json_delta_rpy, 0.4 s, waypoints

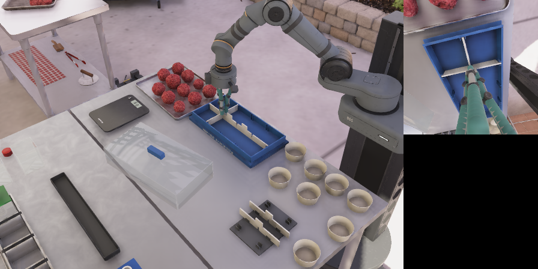R 364 -464 58, 1 -1 -100, -87 -49 -1, 9. Base. Camera 1218 541 1092, -44 -60 -66, -78 62 -5

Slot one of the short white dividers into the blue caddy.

{"arm": {"position": {"x": -0.3, "y": -0.2, "z": 0.8}, "rotation": {"roll": -0.1, "pitch": -0.3, "yaw": 0.1}, "grip": 0.20}}
